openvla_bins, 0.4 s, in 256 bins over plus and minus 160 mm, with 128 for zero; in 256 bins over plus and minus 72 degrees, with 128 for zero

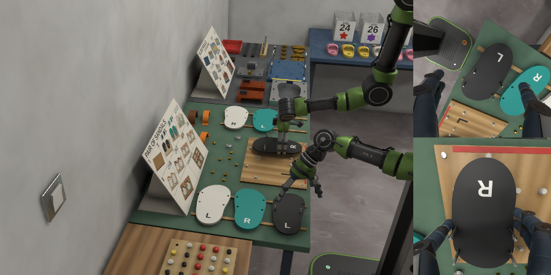R 332 29 1921, 0 83 56, -8 56 -83, 103, tips 0 -60 145, 12 60 147, -12 61 147. L 328 205 1518, 1 83 56, -98 12 -17, 126, tips 0 75 145, 12 -74 147, -12 -74 147. Base. Camera 1139, 0 -83 -56

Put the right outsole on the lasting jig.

126 133 127 128 129 127 178 128 128 128 128 128 128 128 128 128 128 128 128 128 128 128 255 128 128 128 128 128 128 128 128 128 128 128 128
